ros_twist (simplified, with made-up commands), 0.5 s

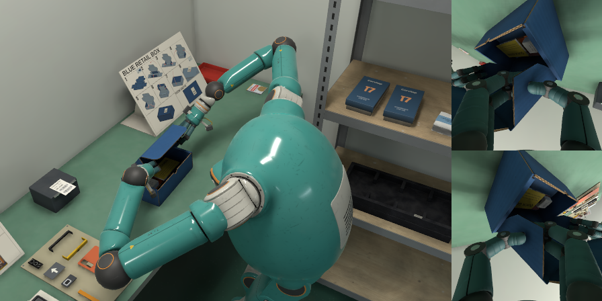R 436 -203 122, 44 64 -63, -55 75 37, 2, tips 0 -10 124, 12 11 134, -12 6 132. L 453 -2 125, 34 -71 -61, 68 64 -36, 2, tips 0 10 125, 12 -11 134, -12 -6 132. Base. Camera -243 1019 1201, 28 -72 -63, -93 -36 -1

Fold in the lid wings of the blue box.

right_twist: {linear: {x: 0.000, y: 0.002, z: 0.005}, angular: {x: 0.00, y: 0.01, z: -0.01}}
right_gripper: {position: 0.009}
right_thumb: {thumb_x: 0.000, thumb_y: -0.023, thumb_z: -0.009}
right_index: {index_x: 0.000, index_y: 0.051, index_z: 0.035}
right_middle: {middle_x: 0.000, middle_y: 0.034, middle_z: 0.018}
left_twist: {linear: {x: 0.000, y: -0.001, z: 0.005}, angular: {x: 0.01, y: 0.01, z: 0.01}}
left_gripper: {position: 0.010}
left_thumb: {thumb_x: 0.000, thumb_y: 0.022, thumb_z: -0.007}
left_index: {index_x: 0.000, index_y: -0.050, index_z: 0.035}
left_middle: {middle_x: 0.000, middle_y: -0.036, middle_z: 0.020}
cmd_vel: {linear: {x: 0.000, y: 0.000}, angular: {z: 0.000}}
